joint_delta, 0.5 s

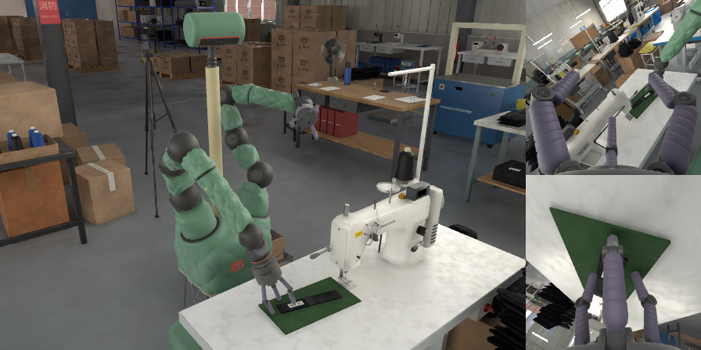R joints 0 18 26 99 -20 17 70, 566 -137 24, 34 22 -91, -75 -52 -41, 71. L joints 35 -51 9 131 72 72 80, 304 199 490, 78 -62 -7, -62 -79 -2, 102. Torso joints 67. Camera 1444 -875 913, -74 56 -37, 60 80 0

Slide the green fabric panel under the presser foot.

R354408710422228512983499 L499501500499500499500500
